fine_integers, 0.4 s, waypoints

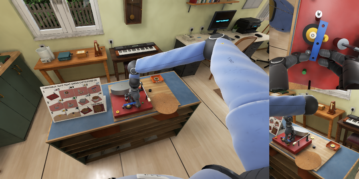R 696 -79 922, 0 0 -100, 93 38 0, 25, tips 0 -25 159, 15 23 160, -15 23 161. Base. Head -7 46. Camera 138 -15 1675, 69 -8 -72, -12 -99 0
69560,-7912,92185,17523,26054,-34,2507,0,-2452,15863,1517,2301,16004,-1517,2309,16066,0,0,0,-1178,7994

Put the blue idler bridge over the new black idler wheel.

69574,-7910,92204,17521,26051,-27,1201,0,-1752,15863,1517,1801,16004,-1517,1605,16052,-3,-6,-1,-1175,7992
